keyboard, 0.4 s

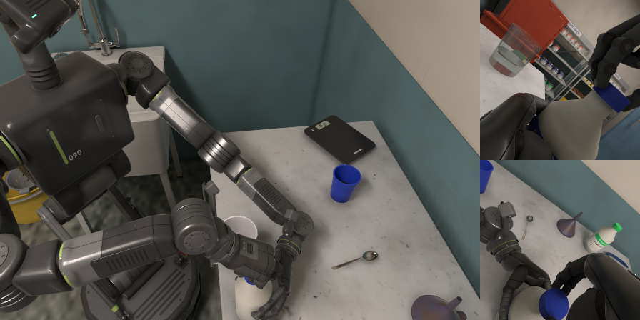R 28 679 324, 0 100 0, 100 0 -2, 33, tips 14 22 124, 24 70 126, 6 70 125, -9 40 58, -21 40 53. L 19 782 319, -90 11 -43, -42 7 90, 75, tips 16 -4 124, 21 -101 126, 4 -87 126, -12 -89 122, -28 -92 108. Camera 880, 0 72 69, 100 0 0

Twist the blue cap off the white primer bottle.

R> r6 w1 q1 x15 thumb 1 0 -1 ring 0 1 -1 little 0 1 -2 L> x16 little 1 -1 -1
